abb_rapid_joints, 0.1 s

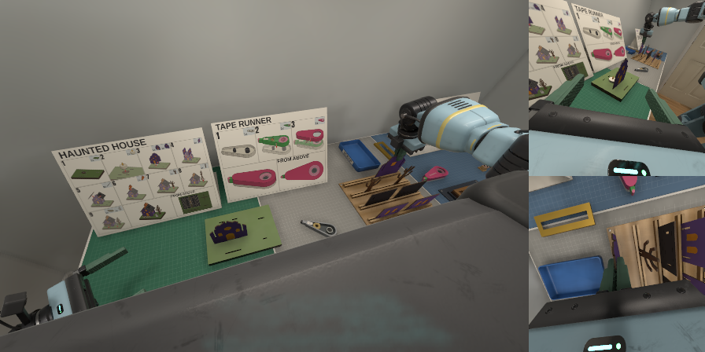R joints 78 63 -80 55 -109 77 -96, 462 -668 115, -3 -27 -96, -100 0 3, 3. L joints -22 27 18 124 110 -63 101, 286 238 161, 45 -88 -14, -89 -46 -1, 109. Torso joints 510. Base. Camera 98 -21 623, 62 -18 -76, -28 -96 0
T_ROB_R: MoveAbsJ [78.3,63.3,-80.1,54.9,-108.5,76.8,-95.7], vmax, fine, tool0;
T_ROB_R: g_MoveTo 2.6;
T_ROB_L: MoveAbsJ [-21.8,26.9,18.4,123.8,109.9,-63.3,100.9], vmax, fine, tool0;
T_ROB_L: g_MoveTo 109.4;
Set_torso [509.6];
Set_base [0.0,0.0,0.0];

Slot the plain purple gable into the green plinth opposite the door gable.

T_ROB_R: MoveAbsJ [79.3,63.9,-79.9,55.8,-108.7,78.0,-95.8], vmax, fine, tool0;
T_ROB_R: g_MoveTo 0.1;
